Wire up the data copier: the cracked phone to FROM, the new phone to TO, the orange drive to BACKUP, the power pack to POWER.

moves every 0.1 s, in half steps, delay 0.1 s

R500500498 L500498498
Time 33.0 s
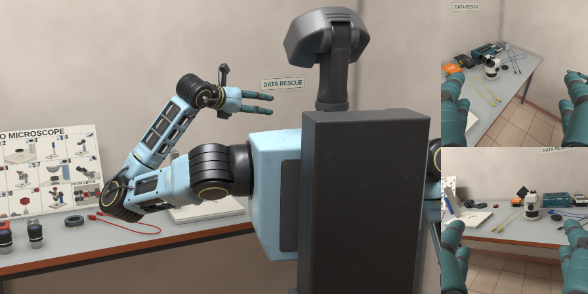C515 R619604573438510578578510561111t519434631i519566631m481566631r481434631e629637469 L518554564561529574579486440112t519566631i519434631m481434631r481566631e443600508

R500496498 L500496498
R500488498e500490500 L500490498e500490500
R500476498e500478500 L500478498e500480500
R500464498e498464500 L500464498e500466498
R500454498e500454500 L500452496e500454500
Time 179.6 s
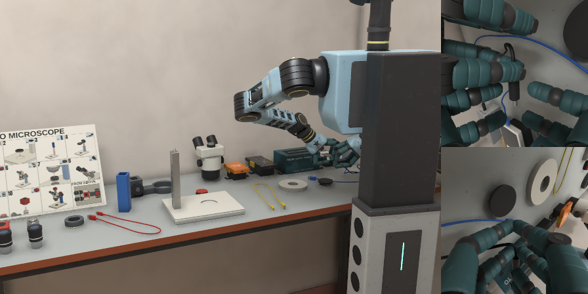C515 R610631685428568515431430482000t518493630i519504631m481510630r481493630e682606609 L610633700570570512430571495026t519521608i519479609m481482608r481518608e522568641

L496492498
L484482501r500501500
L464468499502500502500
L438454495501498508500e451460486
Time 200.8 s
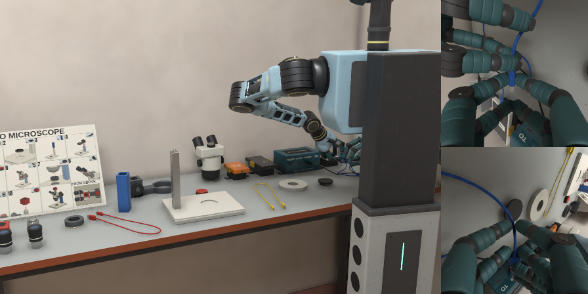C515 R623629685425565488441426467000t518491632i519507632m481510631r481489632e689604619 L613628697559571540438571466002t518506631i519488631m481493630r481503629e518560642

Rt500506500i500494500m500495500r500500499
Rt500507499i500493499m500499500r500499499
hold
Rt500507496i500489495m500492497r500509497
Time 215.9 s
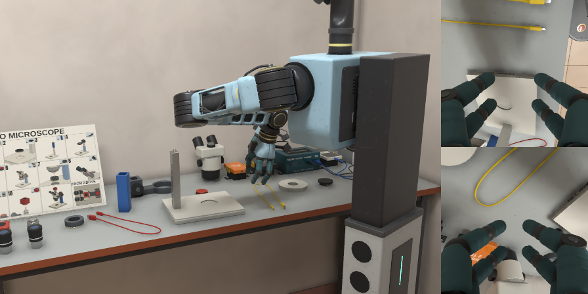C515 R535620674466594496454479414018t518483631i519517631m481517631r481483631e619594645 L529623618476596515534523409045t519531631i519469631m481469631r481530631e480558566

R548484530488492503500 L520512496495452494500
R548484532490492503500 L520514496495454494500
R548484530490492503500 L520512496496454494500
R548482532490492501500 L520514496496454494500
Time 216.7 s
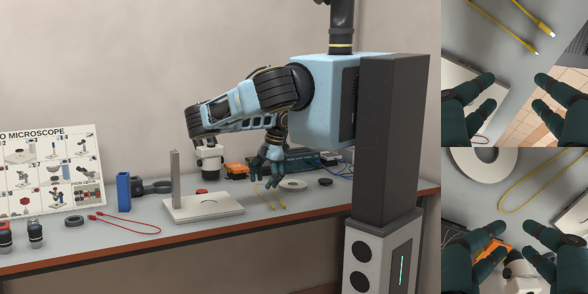C515 R550615684464591481462467414018t518483631i519517631m481517631r481483631e627590650 L535627617480598498576514436045t519531631i519469631m481469631r481530631e488567570

R529488518494494502500e519478518 L518512495499454492500
R517492509e513482515 L519512493501454492500
R510496503498498500500 L519512493501452492500
R502498498 L519514493501452492500
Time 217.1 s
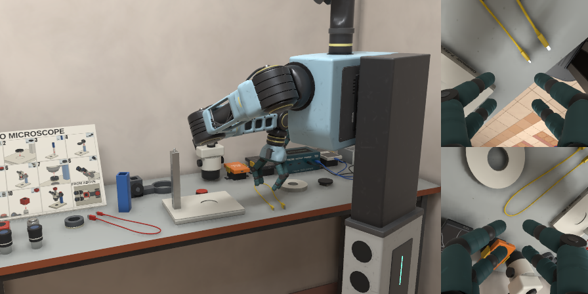C515 R554614686464591477465464414018t518483631i519517631m481517631r481483631e630587652 L539629617485599493590511458045t519531631i519469631m481469631r481530631e490571569

L516514495501452492500e507518493
L516518495503454492500
L514518495503454492500
L512520495503452492500
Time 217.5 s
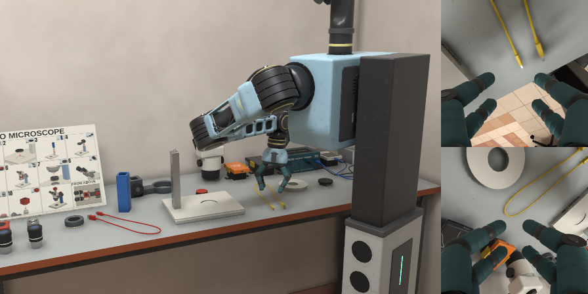C515 R554614686464591477464464414018t518483631i519517631m481517631r481483631e630587652 L541632616492599491598507484045t519531631i519469631m481469631r481530631e492574568

L510520495505452492500
L508522495505452492500
L506524495505456492500
L504526496504464494500
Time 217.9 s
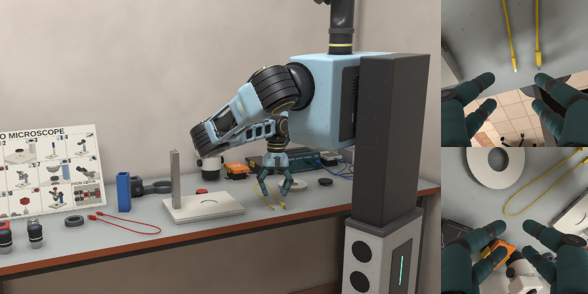C515 R554614686464591477464464414018t518483631i519517631m481517631r481483631e630587652 L543636616499600491599502511045t519531631i519469631m481469631r481530631e492578564

L504528496504476496500
L504520496502488498500
hold
hold
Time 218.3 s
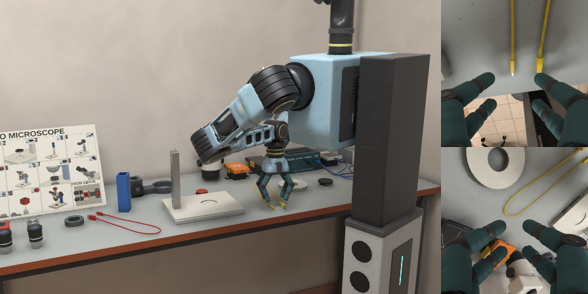C515 R554614686464591477464464414018t518483631i519517631m481517631r481483631e630587652 L544639616501600493598500522045t519531631i519469631m481469631r481530631e493581562

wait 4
R500498496 L498500498
hold
hold
L498498496
hold
hold
hold
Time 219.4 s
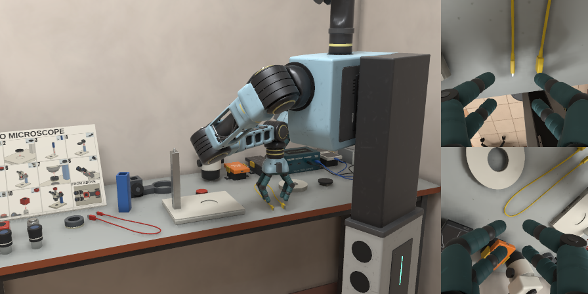C515 R554614686464591477464464414018t518483631i519517631m481517631r481483631e630587652 L544639615501600493598500522045t519531631i519469631m481469631r481530631e493581562

L498508494t500495500i500505500m500505500r500495500
L497518490
L495526488t500495500i500506500m500505500
L495530488500502500500t500495500i500506500m500505500r500495500
L497532492t500495500i500506500m500505500r500495500e498504494
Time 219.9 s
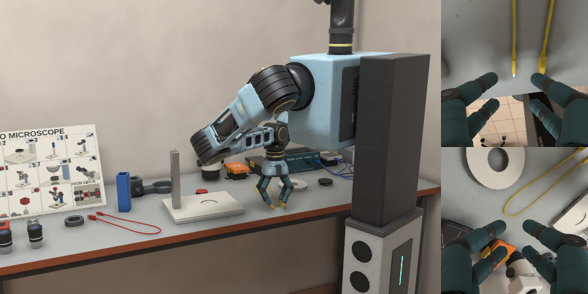C515 R554614686464591477464464414018t518483631i519517631m481517631r481483631e630587652 L543642614501600493598500522035t519525631i519474631m481474631r481526631e492582561

L498532494t500495500i500506500m500505500e500502498
L498526496t500495500i500506500m500505500r500495500
L500520498t500495500i500506500m500505500r500496500
Lt500495500i500506500m500505500r500496500
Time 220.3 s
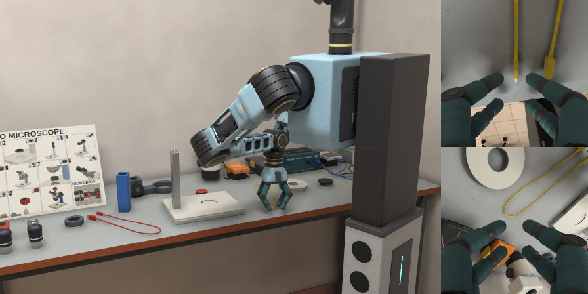C515 R554614686464591477464464414018t518483631i519517631m481517631r481483631e630587652 L543647614501600492598500521022t519519631i519481631m481480631r481521631e493583560

Lt500495500i500506500m500505500r500496500
Lt500495500i500506500m500505500r500496500
Lt500495500i500506500m500505500r500496500
Lt500495500i500506500m500505500r500496500
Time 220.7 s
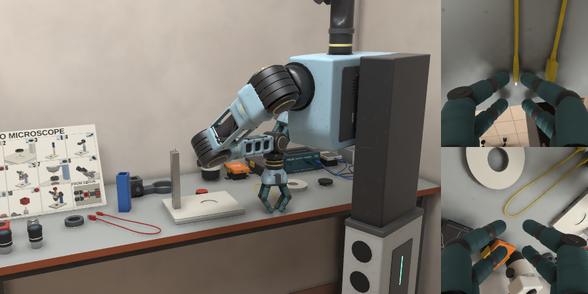C515 R554614686464591477464464414018t518483631i519517631m481517631r481483631e630587652 L543648614501600492598500521009t519513631i519488631m481485631r481516631e493583560

Lt500495500i500506500m500505500r500496500
Lt500499500i500501499m500505500r500496500
Lt500500499m500505500r500496500
Lm500505500r500496500
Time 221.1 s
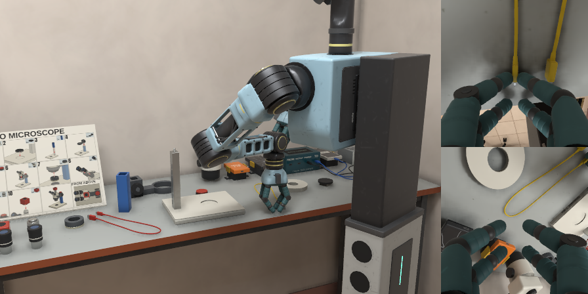C515 R554614686464591477464464414018t518483631i519517631m481517631r481483631e630587652 L543648614501600493598500521004t519511632i519490632m481491631r481512631e493583560

Lm500504500r500496500
Li500501500r500496500
Lr500495500
Lt500497499i500506498m500506497r500495498
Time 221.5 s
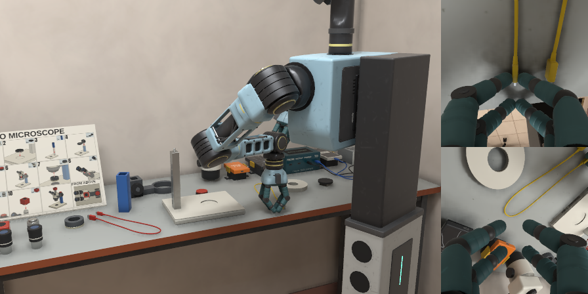C515 R554614686464591477464464414018t518483631i519517631m481517631r481483631e630587652 L543648614501600493598500521005t519511631i519490631m481494632r481508631e493583560

Lt500491496i500515493m500515492r500487493
Lt500485493i500523487m500523486r500479487
Lt500485493i500522487m500524486r500478487
Rt500492500i500508500m500508500r500491500 L498490500500502500500
L498472504500506502500
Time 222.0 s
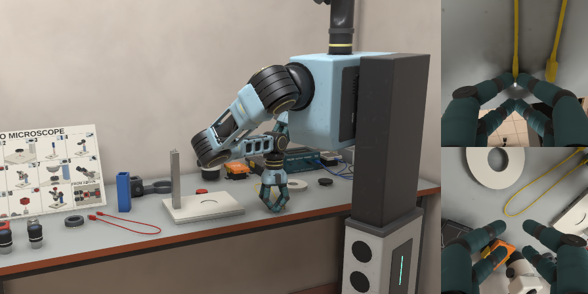C515 R554614686464591477464464414021t518481631i519519631m481518631r481482631e630587652 L543648614501600492598500521001t519509630i519492630m481496631r481506630e493583560

Rt500493500i500507500m500507500 L497458508502514504500
Rr500497500 L497456510501526510500
R500498494 L497462514499538514500
R501500490496500500500 L497468518499544516500
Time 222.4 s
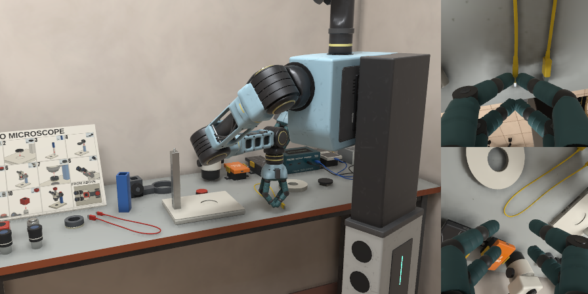C515 R554614686464591477464464414034t518475631i519525631m481525631r481475631e630587652 L542642615497600493599503512001t519509630i519492630m481496631r481506630e493580564

R499500484494500502500 L496476524499546516500
R500500480490500501500e504498500 L494480528501546516500
R500500476490498501500e508494503 L492484529503546516500
R502500474490498501500e512492505 L492486529505546516500
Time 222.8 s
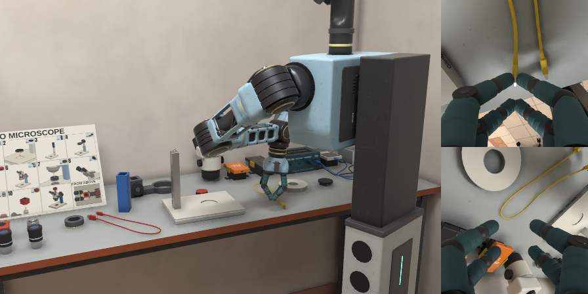C515 R554614684464589473465460415035t518474631i519526631m481525631r481475631e630587652 L541638620485599495598514483001t519509630i519492630m481496631r481506630e495575570

R502500474488498501500e510494503 L494488530505544516500
R502500474488498501500 L492490529507544517500
R500500474488498501500 L494490530507546517500
R500500474488498501500 L492490529509546515500
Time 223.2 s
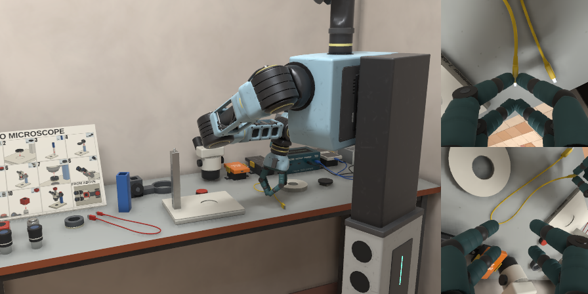C515 R554615680464587467466455418035t518474631i519526631m481525631r481475631e632587652 L540637626476597503588523459001t519509630i519492630m481496631r481506630e496571574

R500500474488498501500 L492488529509546515500
R500500472488498501500e504502498 L492488529511546513500e495472514
R500500472490498501500e510498501 L492488529511546513500
R502500474490498501500e512494503 L492488529511546513500
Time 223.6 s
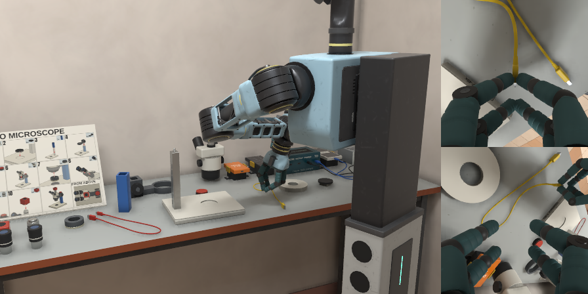C515 R554615676464585461467449421035t518474631i519526631m481525631r481475631e633587652 L538635631471594515573532439001t519509630i519492630m481496631r481506630e496567576

R502500474490498501500e510496503 L490488529513546511500
R502500474488498501500e506498498 L490488529513546511500
R500502474488498501500 L490490529513544509500
R500502474488498503500 L490488529513546509500
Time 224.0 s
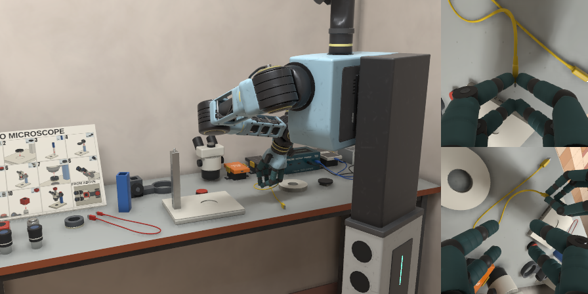C515 R554615672463582456468445423035t518474631i519526631m481525631r481475631e634587651 L537633636470591528555540427001t519509630i519492630m481496631r481506630e494563576

R500502474488498503500 L490490529515546507500
R500504474488498501500 L490488529515546507500
R498504474488498501500 L490488527516546505500
R498506474488498501500 L490490527516544505500
